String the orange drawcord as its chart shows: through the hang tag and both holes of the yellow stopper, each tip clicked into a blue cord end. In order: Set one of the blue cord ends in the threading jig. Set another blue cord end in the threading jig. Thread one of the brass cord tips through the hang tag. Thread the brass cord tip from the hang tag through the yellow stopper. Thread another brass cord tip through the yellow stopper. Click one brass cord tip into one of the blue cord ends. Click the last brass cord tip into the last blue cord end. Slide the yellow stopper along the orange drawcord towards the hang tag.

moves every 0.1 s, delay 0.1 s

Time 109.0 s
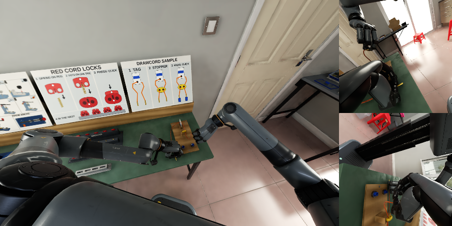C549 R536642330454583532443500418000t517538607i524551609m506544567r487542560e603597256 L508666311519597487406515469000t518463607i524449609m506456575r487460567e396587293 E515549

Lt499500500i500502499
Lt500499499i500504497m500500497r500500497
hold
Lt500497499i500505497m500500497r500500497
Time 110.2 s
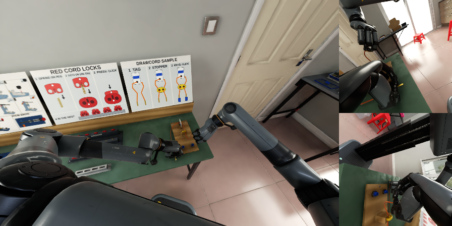C549 R536642330454583532443499418000t517538607i524551609m506544567r487542560e602597256 L508663311520597487406515469000t517464608i524450609m506456566r487459559e395586293 E515549

L502487529501496500500m500500501r500500501
L503485542501495500500m500500502
L504484550500494500500r500500502
L505484553501494500500
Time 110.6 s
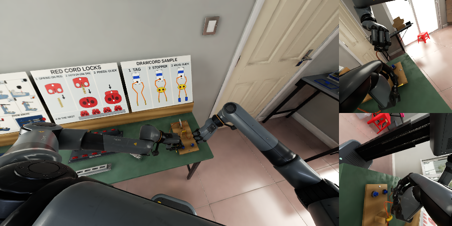C549 R536642330454583532443500418000t517538607i524551609m506544567r487542560e603597256 L509658325521597489408515463000t517463607i524450609m506456567r487459560e398580301 E515549

L505485552501493500500
L505485549501493500500
L507489539501495500500e515489518
L511494527501497500500e515493515
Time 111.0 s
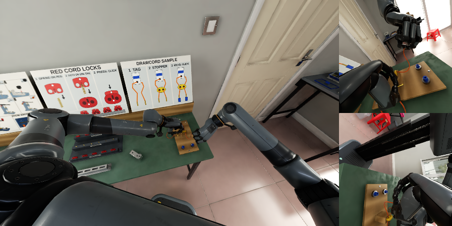C549 R536642330454583532443500418000t517538607i524551609m506544567r487542560e602597256 L511652347522597492412516455000t517463607i524450609m506456568r487458561e404575309 E515549

L514498516e514501510
L514501508e512508505
L512502503
L508502501
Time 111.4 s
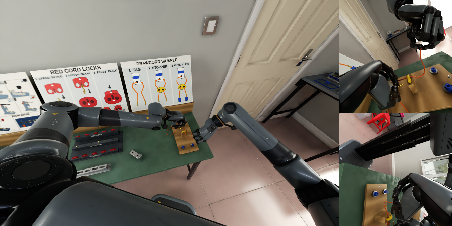C549 R536642330454583532443499418000t517538607i524551609m506544567r487542560e602597256 L517651353522597492413516453000t517463607i524450609m506456568r487458561e409576312 E515549

L503501501
hold
L500500500
hold
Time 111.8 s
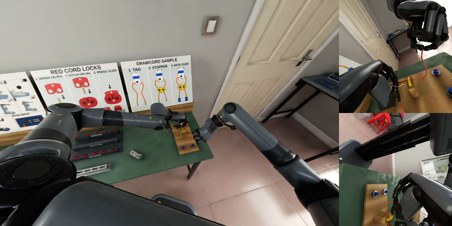C549 R536642330454583532443499418000t517538607i524551609m506544567r487542560e602597256 L519652353522597493413516453000t517463607i524450609m506456568r487458561e410577312 E515549

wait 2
L500500499
L501501497499501500500
L501502496499502500500
L501502495499502499500
L501502494499502499500
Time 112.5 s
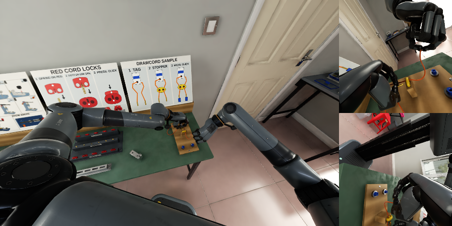C549 R536642330454583532443499418000t517538607i524551609m506544567r487542560e602597256 L519652352522597491412516455000t517463607i524450609m506456568r487458561e411577313 E515549

L501501494499501500500
L502500494499501500500
L502500494
L501500495
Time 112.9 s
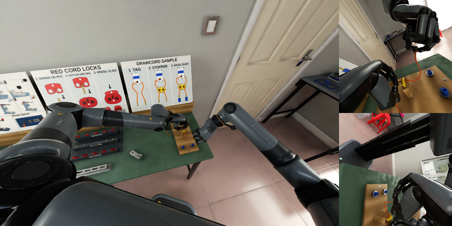C549 R536642330454583532443499418000t517538607i524551609m506544567r487542560e602597256 L520653349522597490411516456000t517463607i524450609m506456568r487458561e411576313 E515549

L501500495
L501500496
L501500496
hold
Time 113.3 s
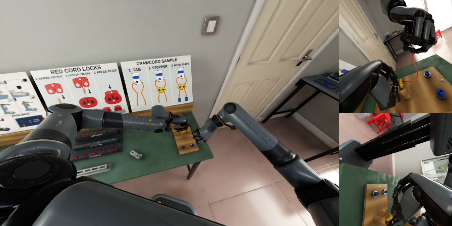C549 R536642330454583532443499418000t517538607i524551609m506544567r487542560e602597256 L520653348522597489411516456000t517463607i524450609m506456568r487458561e410578312 E515549

Lt501497499m500500501
hold
hold
hold
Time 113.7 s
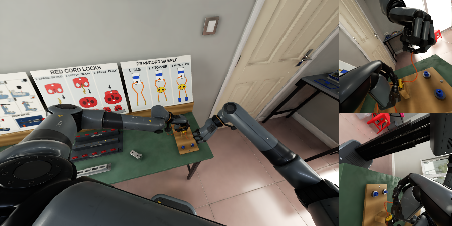C549 R536642330454583532443499418000t517538607i524551609m506544567r487542560e602597256 L520653347522597489411516456000t517463607i524449609m506456569r487458561e410578312 E515549

Lt501498499i500501499
Lt500499500i500501500
Lt500501500i500499500
Lt500502500i500498500
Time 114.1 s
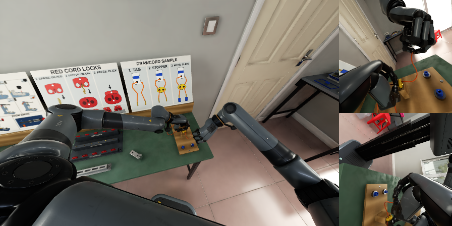C549 R536642330454583532443499418000t517538607i524551609m506544567r487542560e602597256 L520653347522597489411516456000t518463608i524449609m506456569r487458561e410578312 E515549

Lt500504500i501495500m500500501r500500501
Lt500507500i501490500m500500503r500501503
Lt500504500i501492500m500500504r500501504
Lt500501500m500500504r500501504
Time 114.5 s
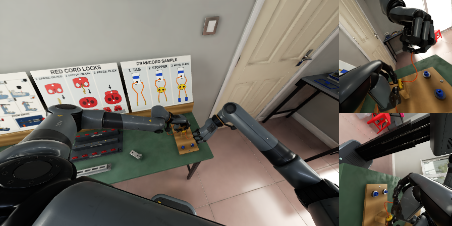C549 R536642330454583532443499418000t517538607i524551609m506544567r487542560e602597256 L520653347522597490411516456004t517469607i525440609m506456572r487459564e410578312 E515549

Lm500500503
hold
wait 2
L500500500501499500500
L500500501502498501500
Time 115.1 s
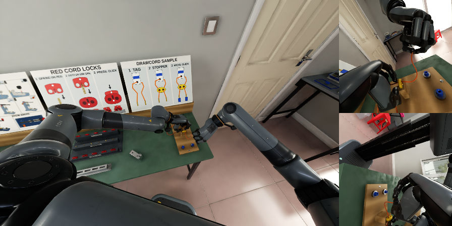C549 R536642330454583532443499418000t517538607i524551609m506544567r487542560e602597256 L520653347522597490411516456004t518468608i525439609m506456574r487460566e410578311 E515549

L500501501503497502500
L500502503505495503500
L500503504506493504500
L500502504508492504500
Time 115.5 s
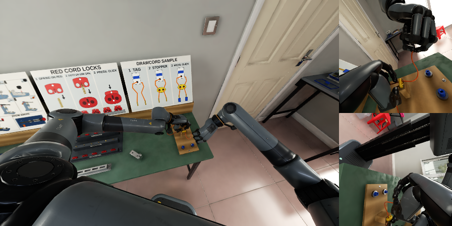C549 R536642330454583532443499418000t517538607i524551609m506544567r487542560e602597256 L520654349519598496414515452004t518468607i525439609m506456574r487460566e410585308 E515549

L499502504508492504500
L499503504508492504500
L500502504507494503500
L500502503505496502500
